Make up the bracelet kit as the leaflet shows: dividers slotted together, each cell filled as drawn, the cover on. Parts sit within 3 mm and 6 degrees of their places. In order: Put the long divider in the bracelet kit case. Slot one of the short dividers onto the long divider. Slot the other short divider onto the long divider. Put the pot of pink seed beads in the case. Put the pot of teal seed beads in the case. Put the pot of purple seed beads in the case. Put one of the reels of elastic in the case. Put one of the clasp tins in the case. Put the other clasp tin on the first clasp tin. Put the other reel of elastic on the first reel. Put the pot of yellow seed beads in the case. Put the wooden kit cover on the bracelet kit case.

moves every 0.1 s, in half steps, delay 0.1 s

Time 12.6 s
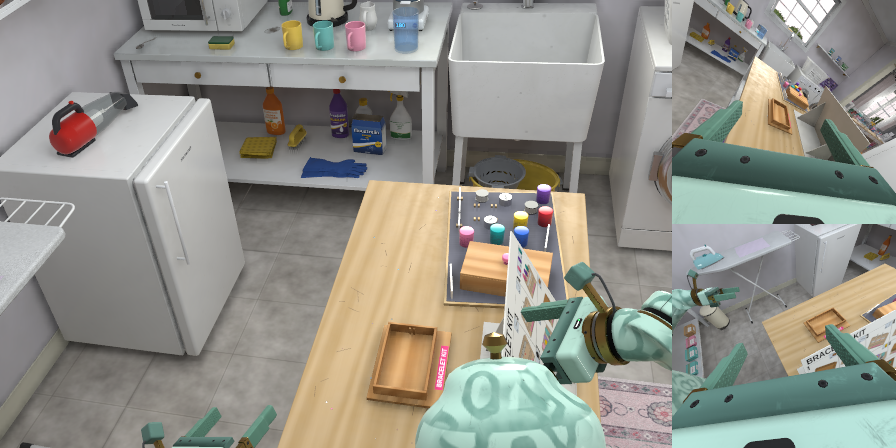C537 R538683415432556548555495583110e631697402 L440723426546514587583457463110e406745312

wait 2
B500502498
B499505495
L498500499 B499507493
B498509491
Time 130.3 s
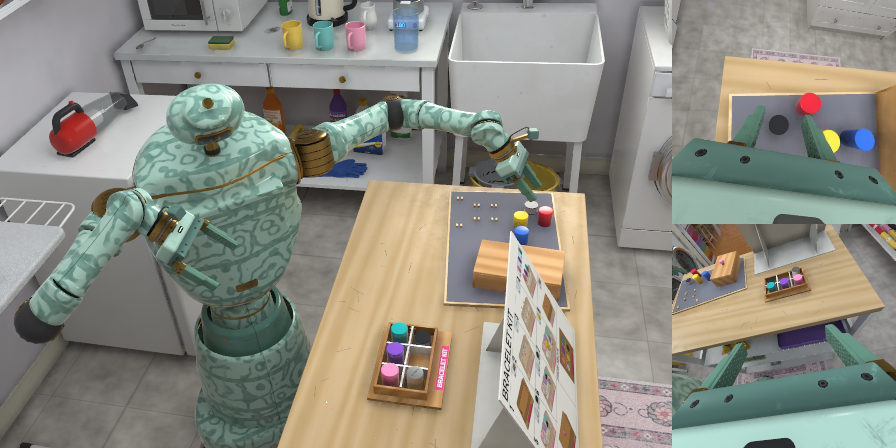C537 R420730521577562484477504403110e331737501 L603770620556579475459500409052e521738679

L504508500500500500494
L505526498
L505542498
L504548500
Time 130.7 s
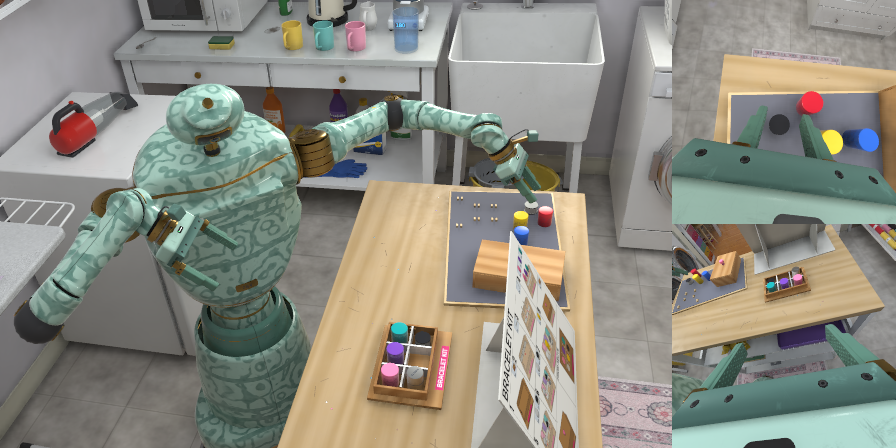C537 R420730521577562484477504403110e331737501 L603772620556579475459500409046e520738679

L503544499
L503534499
L504526498
L505518498
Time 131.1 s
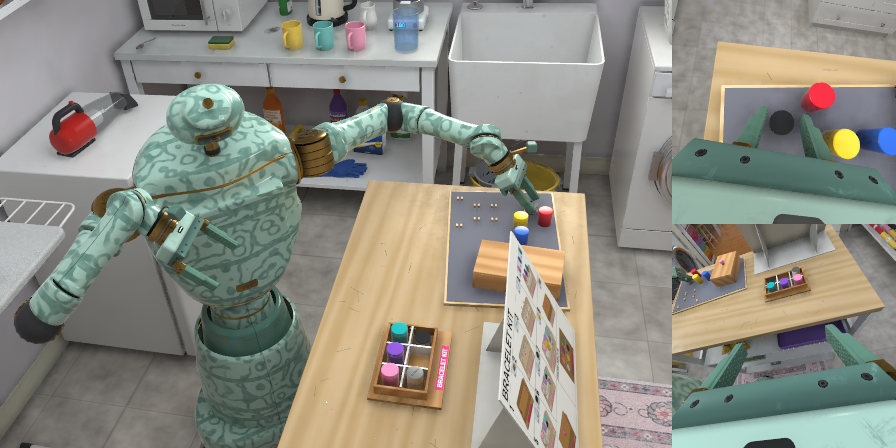C537 R420730521577562484477504403110e331737501 L603780620556579475459500409046e520740679

hold
L503506499
L503506499500500500460
L503506499500500500460
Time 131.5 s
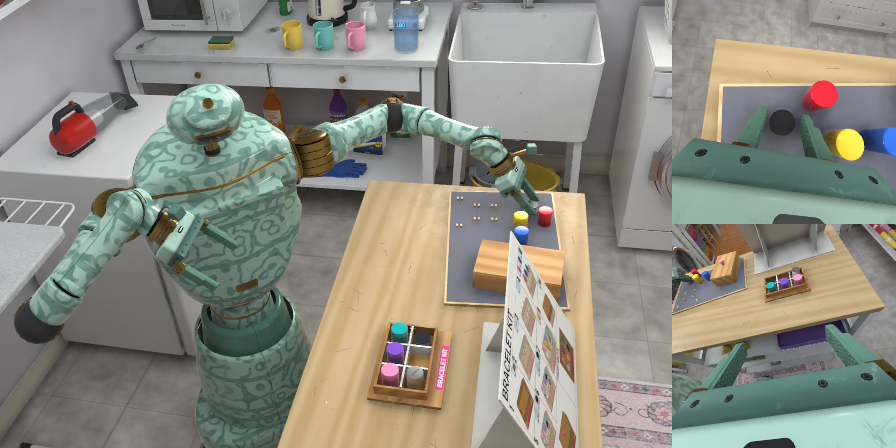C537 R420730521577562484477504403110e331737501 L603782620556579475459500409046e520740679

L505506498499500502462
hold
hold
hold
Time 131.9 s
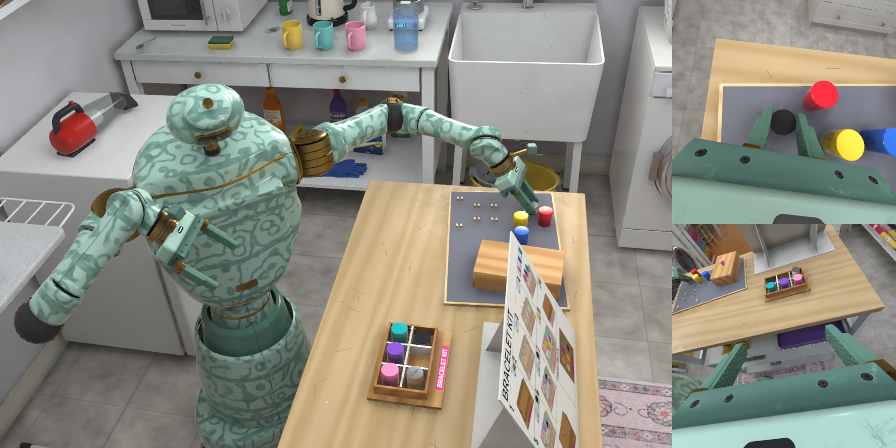C537 R420730521577562484477504403110e331737501 L603782620556579475459500409033e520740679

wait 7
L504488500e486500513
L504468500e490496510
L502446497500502500500e489490512
L498436487
